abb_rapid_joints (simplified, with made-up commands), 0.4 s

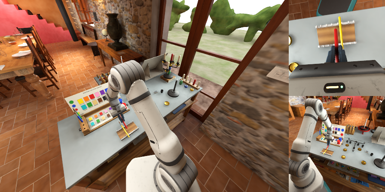R joints -32 39 103 0 60 5, 446 245 88, -32 -20 -93, -47 88 -3, 10. Torso joints 448. Base. Camera 5 138 745, 72 -11 -68, -15 -99 0
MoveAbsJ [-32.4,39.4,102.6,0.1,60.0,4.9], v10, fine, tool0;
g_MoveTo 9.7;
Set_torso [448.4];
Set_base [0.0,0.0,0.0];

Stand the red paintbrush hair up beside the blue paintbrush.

MoveAbsJ [-40.5,34.9,104.7,-1.4,44.7,15.9], v300, fine, tool0;
g_MoveTo 0.0;
Set_base [-0.1,0.0,0.0];
